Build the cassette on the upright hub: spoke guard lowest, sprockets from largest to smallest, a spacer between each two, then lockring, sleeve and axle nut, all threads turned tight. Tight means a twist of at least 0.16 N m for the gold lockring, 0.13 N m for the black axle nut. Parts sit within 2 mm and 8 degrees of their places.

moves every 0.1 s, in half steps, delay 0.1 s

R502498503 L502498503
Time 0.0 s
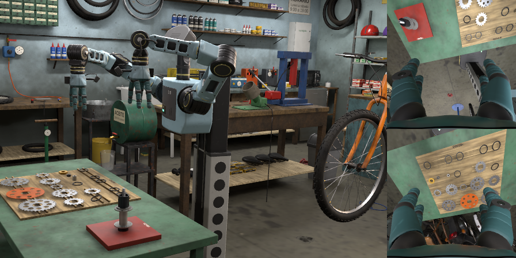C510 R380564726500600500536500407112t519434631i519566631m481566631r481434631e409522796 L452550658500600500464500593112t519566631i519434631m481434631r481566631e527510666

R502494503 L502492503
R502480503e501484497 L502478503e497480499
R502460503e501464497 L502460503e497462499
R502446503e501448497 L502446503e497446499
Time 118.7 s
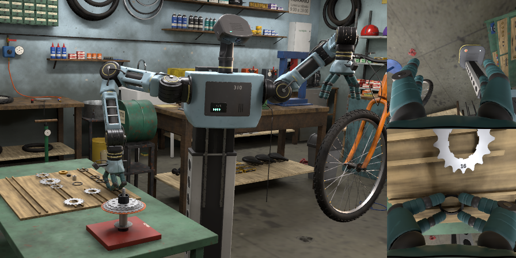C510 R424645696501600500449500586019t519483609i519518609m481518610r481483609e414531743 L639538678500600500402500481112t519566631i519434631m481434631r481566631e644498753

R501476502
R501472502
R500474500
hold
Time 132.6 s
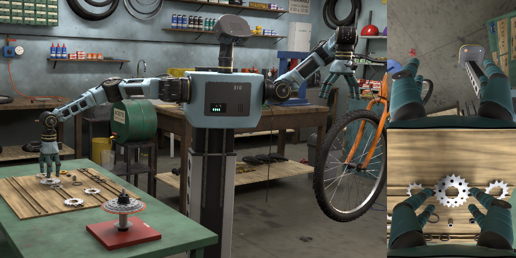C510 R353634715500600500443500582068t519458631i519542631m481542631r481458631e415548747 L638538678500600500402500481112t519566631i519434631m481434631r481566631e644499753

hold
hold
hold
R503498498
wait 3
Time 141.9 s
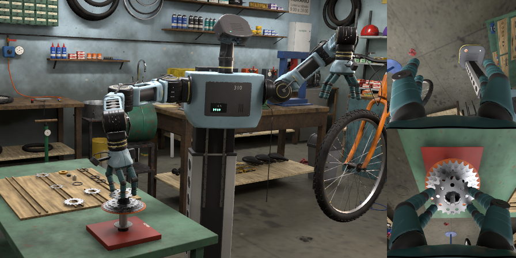C510 R448611593512599508444500583060t519463631i519538631m481539631r481463631e434548665 L639538678500600500402500481112t519566631i519434631m481434631r481566631e645499753

hold
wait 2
R499498505
hold
hold
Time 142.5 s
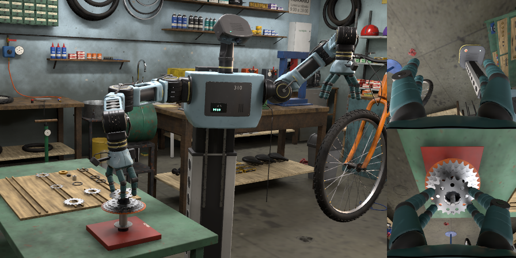C510 R448611593512599508444500583060t519463631i519538631m481539631r481463631e434547665 L639538678500600500402500481112t519566631i519434631m481434631r481566631e645499753

R499498503
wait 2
R499502503
R499506503497502499500
R501508502
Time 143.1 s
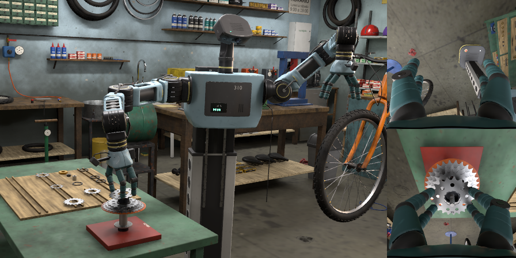C510 R448611593512599508445500583060t519463631i519538631m481539631r481463631e434548665 L639538678500600500402500481112t519566631i519434631m481434631r481566631e645499753

R502506503
R505504504500500500500
R506500506
R506500506497500507500
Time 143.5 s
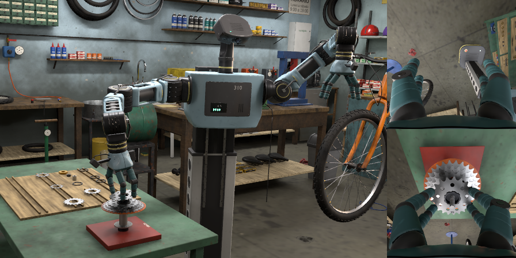C510 R448613594512599507445501584060t519463631i519538631m481539631r481462631e434548666 L639538678500600500402500481112t519566631i519434631m481434631r481566631e645499753

R503500505491500512500
R503500505488500519500
R503500505488500519500
R503500505491500512500
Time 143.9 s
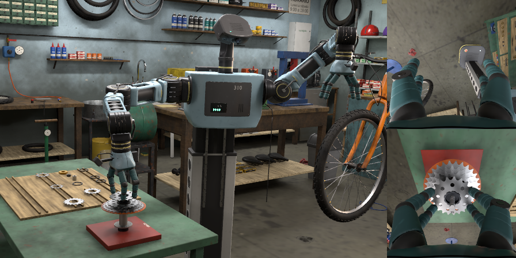C510 R448613594503600501445500583060t519463631i519538631m481539631r481463631e431547667 L639538678500600500402500481112t519566631i519434631m481434631r481566631e645499753

hold
hold
hold
hold
R501508502
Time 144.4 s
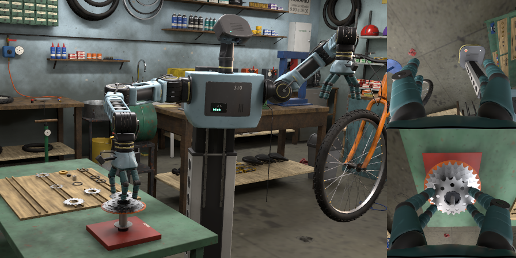C510 R448613594501600499445501583060t519463631i519538631m481539631r481462631e430547668 L639538678500600500402500481112t519566631i519434631m481434631r481566631e645499753

R501516502
R501520502
R499518503r500522496
R499512503t500510499i500484498m500484498r500516498
